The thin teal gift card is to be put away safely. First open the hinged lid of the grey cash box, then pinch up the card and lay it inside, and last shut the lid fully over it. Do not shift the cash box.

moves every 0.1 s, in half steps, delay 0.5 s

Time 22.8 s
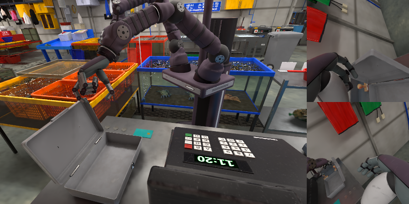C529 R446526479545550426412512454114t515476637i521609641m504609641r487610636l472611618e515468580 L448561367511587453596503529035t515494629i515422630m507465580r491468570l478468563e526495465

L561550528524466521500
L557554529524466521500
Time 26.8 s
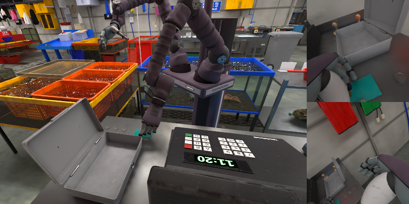C529 R445526478545550426412512454114t515476637i521609641m504609641r487610636l472611618e515469580 L481615388467594508524500597023t515486623i515432621m507465572r491466563l478467557e538489448

Lt500498500i500505500
Lt500498500i500505500
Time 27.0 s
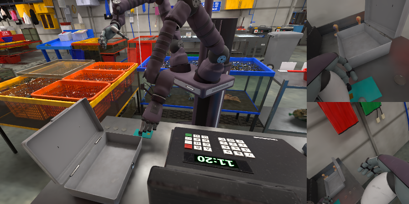C529 R446526479545550426412512454114t515476637i521609641m504609641r487610636l472611618e515469580 L481612388467594508524500597021t515485622i516433621m507465572r491467563l478467557e538488450

Lt501496500i501505500
Lt501496500i501505500
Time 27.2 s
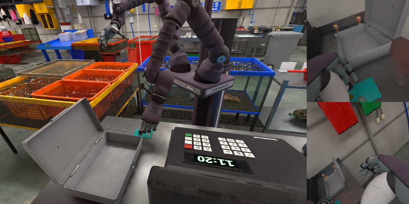C529 R446526479545550426412512454114t515476637i521609641m504609641r487610636l472611618e515469580 L481612388467594508524500597018t515483622i516435623m507465580r491468570l478469563e538488451

Lt501496500i501505500
Lt500496500i500505500
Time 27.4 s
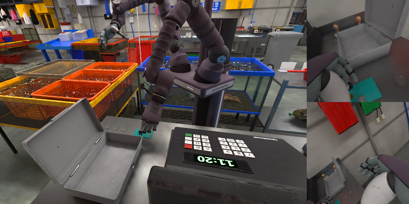C529 R446526479545550426412512454114t515476637i521609641m504609641r487610636l472611618e515469580 L481612388467594508524500597015t515481622i516438623m507465580r491468570l478468563e538488451

Lt500496500i500505500
Lt500496500i500505500
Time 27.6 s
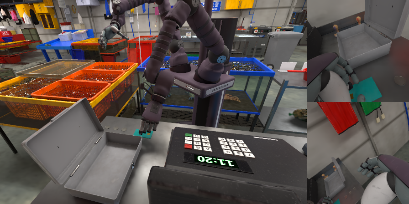C529 R446526479545550426412512454114t515476637i521609641m504609641r487610636l472611618e515469580 L481612388467594508524500597012t515480622i516441623m507465580r491468570l478468563e538488451

Lt501496500i501506500
Lt501496500
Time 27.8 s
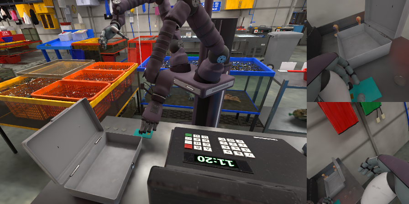C529 R446526479545550426412512454114t515476637i521609641m504609641r487610636l472611618e515469580 L481612388467594508524500597008t516477622i517444623m507465580r491468570l478468563e538488451

Lt500496500
Lt499503499i498490499
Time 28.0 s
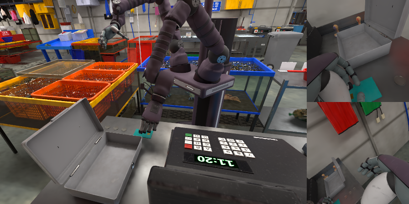C529 R446526479545550426412512454114t515476637i521609641m504609641r487610636l472611618e515469580 L481612388467594508524500597004t516475622i517447623m507465580r491468570l478468563e538488451

Lt498515501i497477500
Lt499521506i498474507
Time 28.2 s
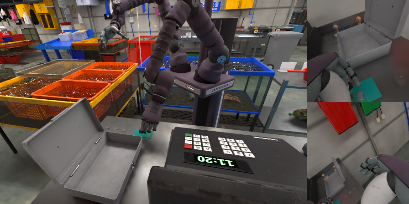C529 R446526479545550426412512454114t515476637i521609641m504609641r487610636l472611618e515469580 L481612388467594508524500597000t516473622i517449623m507465580r491468570l478468563e538488451

Lt499517507i498479507
Lt500512505i500489505
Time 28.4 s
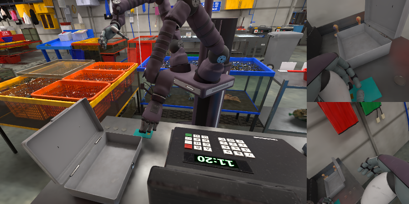C529 R446526479545550426412512454114t515476637i521609641m504609641r487610636l472611618e515469580 L481612388467594508524500597000t517470622i518453624m507465580r491468570l478468563e538488451

Lt499507502
hold
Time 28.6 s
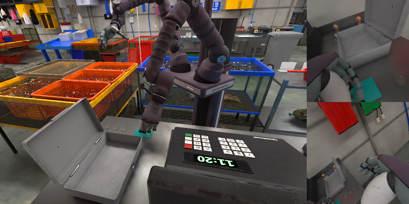C529 R446526479545550426412512454114t515476637i521609641m504609641r487610636l472611618e515469580 L481612388467594508524500597000t517469622i518452623m507465580r491468570l478468563e538488451

hold
L502510500
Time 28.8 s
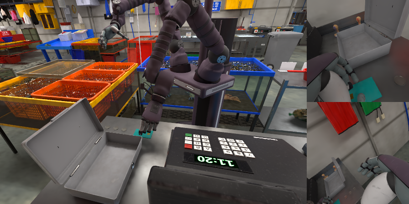C529 R446526479545550426412512454114t515476637i521609641m504609641r487610636l472611618e515469580 L481612388467594508524500597018t516482624i515433625m507465580r491468570l478468563e538488451

L504522499
L504528499
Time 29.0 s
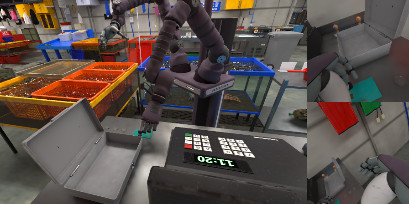C529 R446526479545550426412512454114t515476637i521609641m504609641r487610636l472611618e515469580 L481612388467594508524500597029t515489628i515424630m507465580r491468570l478468563e538488451

L504526499t501496495i500505492
L502520500t500497500i500502500m500500499
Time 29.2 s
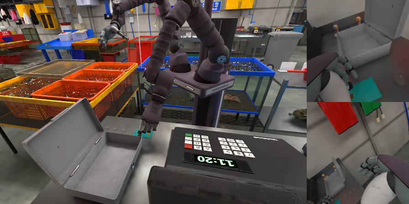C529 R446526479545550426412512454114t515476637i521609641m504609641r487610636l472611618e515469580 L481612388467594508524500597036t515494629i515422630m507465580r491468570l478468563e538488451

L500514500t500495500i500504500m500500496r500499497l500499497
L500510500t499495500i500503501r500500496l500500497
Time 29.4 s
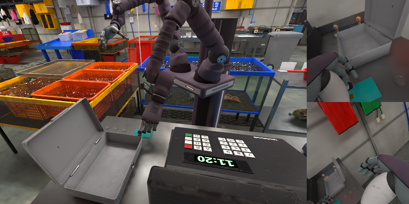C529 R446526479545550426412512454114t515476637i521609641m504609641r487610636l472611618e515469580 L481613388467594508524500597036t515495629i515422630m507465580r491468570l478468563e538488450

Lm500500496r500500496l500500497
Lm500500496r500500496l500499497
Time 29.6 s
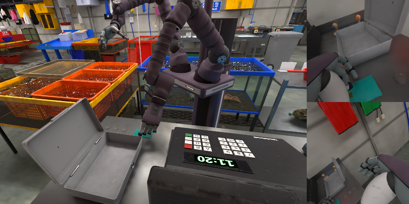C529 R446526479545550426412512454114t515476637i521609641m504609641r487610636l472611618e515469580 L481615388467594508524500597036t515495629i515422630m507465580r491468570l478468563e538489448

Lm500500496r500499496l500499497
Lt498496499i500501498m500500496l500499497
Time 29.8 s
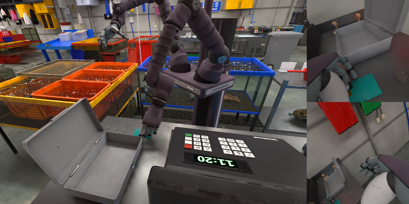C529 R446526479545550426412512454114t515476637i521609641m504609641r487610636l472611618e515469580 L481617388467594508524500597032t516492626i515426625m507465580r491468570l478468563e538490446

Lm500500496r500499497l500499497
hold
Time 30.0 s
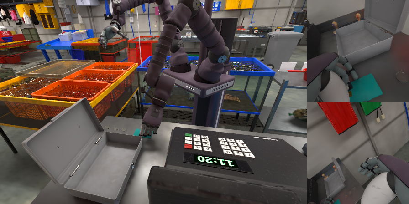C529 R446526479545550426412512454114t515476637i521609641m504609641r487610636l472611618e515469580 L481617388467594509524500597031t516492626i515426628m507465577r491467568l478468560e538490446

L502506500i500502499m500499497r500499497l500499498
hold
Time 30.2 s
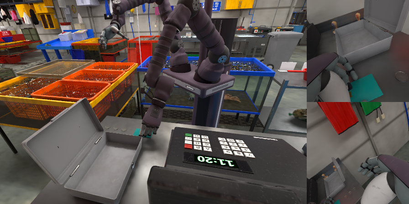C529 R446526479545550426412512454114t515476637i521609641m504609641r487610636l472611618e515469580 L481617388467594509524499597029t517490625i515428626m507465575r491467565l478468559e537490446

L502500500
L502492500
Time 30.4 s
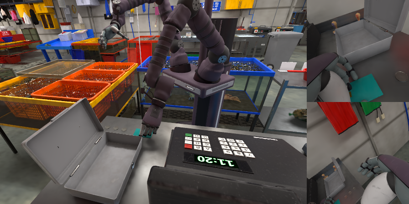C529 R446526479545550426412512454114t515476637i521609641m504609641r487610636l472611618e515469580 L481617388467594509524499597028t517490625i515428626m507465572r491467563l478467557e537490446

L502480500
L502466500t499496499r500499500l500499499
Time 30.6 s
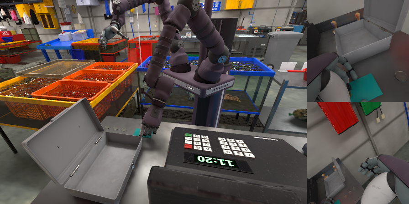C529 R445526479545550426412512454114t515476637i521609641m504609641r487610636l472611618e515469580 L481618388467594509524499597029t517490623i515428624m507465569r491466561l478466555e537491446

L502464501t501497499
hold
hold
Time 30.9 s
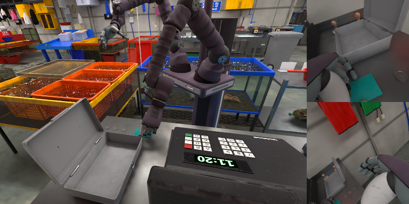C529 R446526479545550426412512454114t515476637i521609641m504609641r487610636l472611618e515469580 L481618388467594509524499597029t517490623i515428624m507464568r491465559l478466554e537491446

L502498500
hold
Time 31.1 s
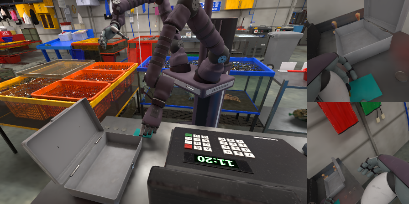C529 R445526478545550426412512454114t515476637i521609641m504609641r487610636l472611618e515469580 L481617388467594509524499597029t515489624i515428624m507464568r491465559l478466554e537490447

hold
L502472500500502500500
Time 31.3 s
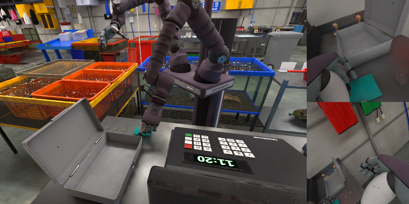C529 R446526479545550426412512454114t515476637i521609641m504609641r487610636l472611618e515469580 L481613388467594508524500597029t515489624i515427624m507464568r491465559l478465553e538488449

L500444498500506500500
L492414485500510500500
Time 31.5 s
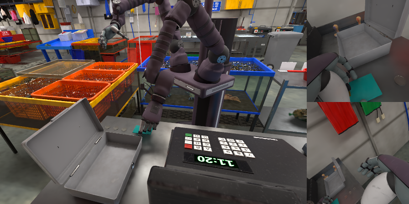C529 R446526479545550426412512454114t515476637i521609641m504609641r487610636l472611618e515469580 L481613388467594508524500597029t516489624i515427624m507464568r491465559l478465553e538488450

L482408470500512500500
L466426439500512500500
L451454413500512500500
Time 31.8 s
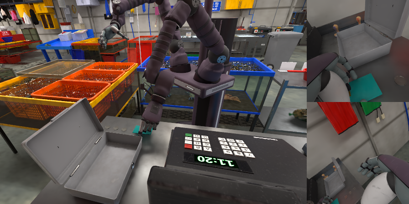C529 R446526479545550426412512454114t515476637i521609641m504609641r487610636l472611618e515469580 L481613388467594508524500597029t516489624i515427624m507464568r491465559l478465553e538488450

L443480397500512500500
L439492390500512500500
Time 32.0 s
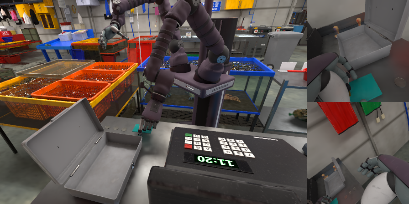C529 R446526478545550426412512454114t515476637i521609641m504609641r487610636l472611618e515469580 L481609387467594509525500597029t516489624i515427624m507464568r491465559l478465553e539486453

L439496390499512502500
L439498390499512502500e463586427
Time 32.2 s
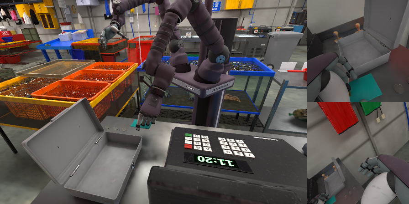C529 R446526479545550426412512454114t515476637i521609641m504609641r487610636l472611618e515469580 L480601385467594510529500596029t516489624i515427624m507464568r491465559l478465553e540484457

L439508392499510502500e464598424
L441522397499510502500
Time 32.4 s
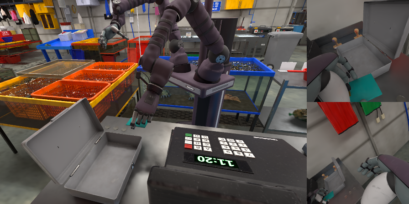C529 R446526479545550426412512454114t515476637i521609641m504609641r487610636l472611618e515469580 L476596379468594511532500595029t516489624i515427624m507464568r491465559l478465553e538486456

L455550421500510502500
L470574446500510502500
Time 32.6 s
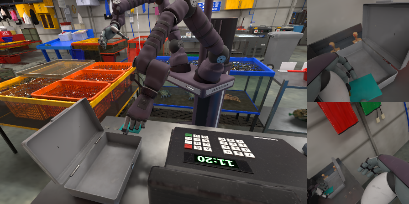C529 R445526478545550426412512454114t515476637i521609641m504609641r487610636l472611618e515469580 L470595369469594513536499593029t516489624i515427624m507464568r491465559l478465553e535491450

L487582472499508502500
L495576489499506502500
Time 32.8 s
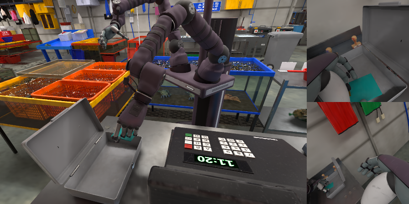C529 R446526479545550426412512454114t515476637i521609641m504609641r487610636l472611618e515469580 L465595359469594514539499592029t516489624i515427624m507464568r491465559l478465553e532498443

L500562498499504502500
L500548502
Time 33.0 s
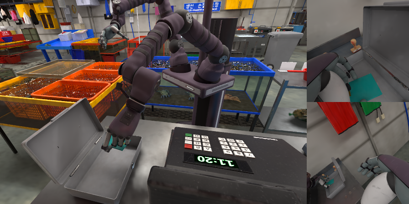C529 R446526479545550426412512454114t515476637i521609641m504609641r487610636l472611618e515469580 L459596350470594515542499591029t516489624i515427624m507464568r491465559l478465553e529507437

L500528502t500499500i500501500
Lt501501501i500499502
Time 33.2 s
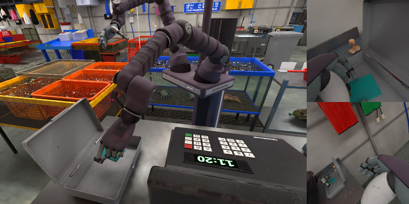C529 R446526478545550426412512454114t515476637i521609641m504609641r487610636l472611618e515469580 L456602344471594516545499589029t516489624i515427624m507464568r491465559l478465553e527516431

Lt500502503i500498503
hold
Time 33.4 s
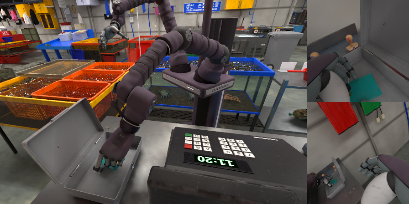C529 R446526478545550426412512454114t515476637i521609641m504609641r487610636l472611618e515469580 L455609343471594517547499588029t516489624i515427624m507464568r491465559l478465553e527521427

Lt499502502m500501505r500502505l500502504
Li500499500m500501507r500502506l500502505
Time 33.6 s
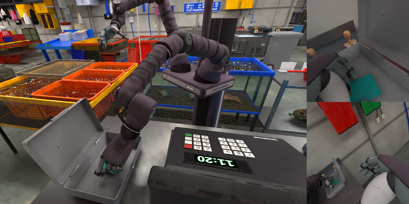C529 R446526478545550426412512454114t515476637i521609641m504609641r487610636l472611618e515469580 L455614343471594517548499588029t516489624i515427624m507464568r491465559l478465553e527524426

Lm500501507r500502506l500502505
L502496501t499503503i500497503
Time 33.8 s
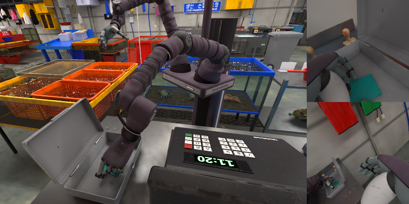C529 R446526478545550426412512454114t515476637i521609641m504609641r487610636l472611618e515469580 L455616343470594517548500588029t516489624i515427625m507464568r491465559l478465553e527525426

L502480501t499504503
L502458501498502500500t498504503
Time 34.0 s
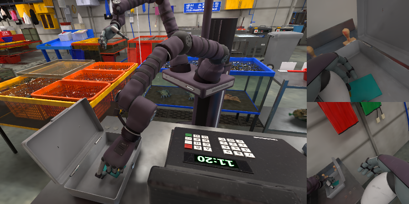C529 R446526479545550426412512454114t515476637i521609641m504609641r487610636l472611618e515469580 L455616343470594517548500588031t516491626i515425627m507464568r491465559l478465553e527525426

L499438502491508496500t499502501l500500501
L497424503482518488500t500500499m500500502r500500502l500501502
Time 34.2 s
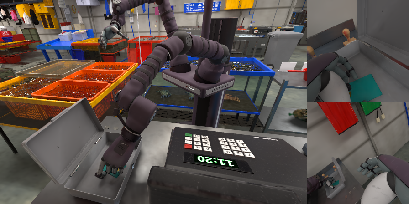C529 R446526478545550426412512454114t515476637i521609641m504609641r487610636l472611618e515469580 L455616343470594517548500588031t516491626i515425627m507465572r491466563l478467556e527525426

L495420505477526483500t501499499m500500503r500501503l500501503
L492418508474530480500m500500503
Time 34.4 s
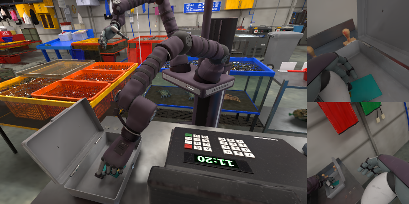C529 R446526478545550426412512454114t515476637i521609641m504609641r487610636l472611618e515469580 L455616343470594517548500588032t516491627i515424628m507465575r491467566l478467559e527525426

L490418511472532478500m500500502r500500502
L485418514472532478500r500500501l500500501
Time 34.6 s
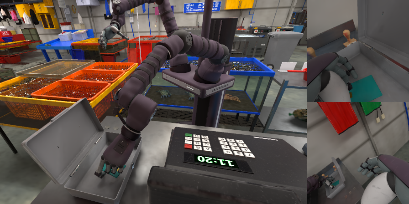C529 R446526478545550426412512454114t515476637i521609641m504609641r487610636l472611618e515469580 L455614343470594517548500588035t515494629i515422630m507465576r491467566l478467559e528523426

L481418515472532478500m500500501
L477418516472532478500e486488535
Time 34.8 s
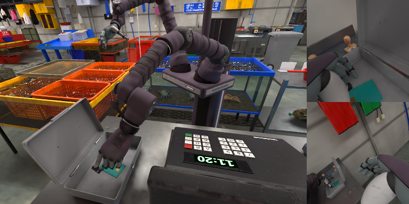C529 R446526478545550426412512454114t515476637i521609641m504609641r487610636l472611618e515469580 L455607343473595514552502585036t514495630i515422630m507465576r491467567l478468560e528519428

L476422519472532478500
L474422519472532478500
